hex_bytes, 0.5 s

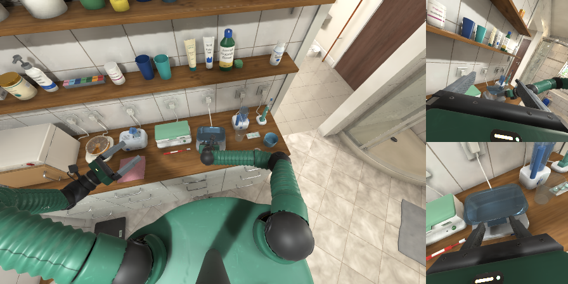R -16 887 486, 3 73 68, 100 0 -5, 65. L -351 616 300, 65 7 76, 76 -13 -64, 110. Base. Camera 1858, 0 87 49, 100 0 0

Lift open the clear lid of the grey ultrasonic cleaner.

8148018007F97FC7FD936800800800800800800000800800800
